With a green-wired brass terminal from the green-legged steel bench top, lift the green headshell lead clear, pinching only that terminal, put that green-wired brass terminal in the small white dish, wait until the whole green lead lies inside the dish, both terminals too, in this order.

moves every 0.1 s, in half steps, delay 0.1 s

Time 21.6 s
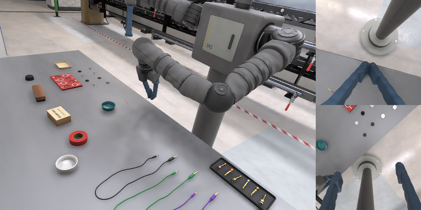C531 R471562508500600499484501599124e475522588 L507619459521594528580500440000e560575392

L416468381504404499500
L412474371506398500500
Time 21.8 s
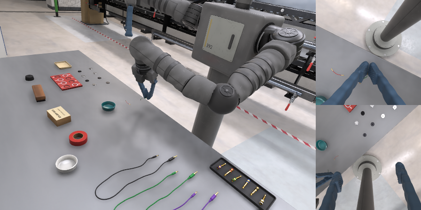C531 R471562508500600499484501599124e475522588 L501616451515593533592500460000e563575389

L410480364508396500500
L407484361510394501500e538514473
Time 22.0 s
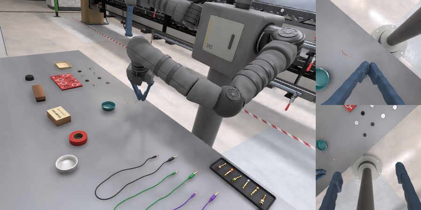C531 R471562508500600499484501599124e475522588 L494614441506593537599500486000e566576387

L409488357511394503500e537512475
L407490355513394504500e533510476
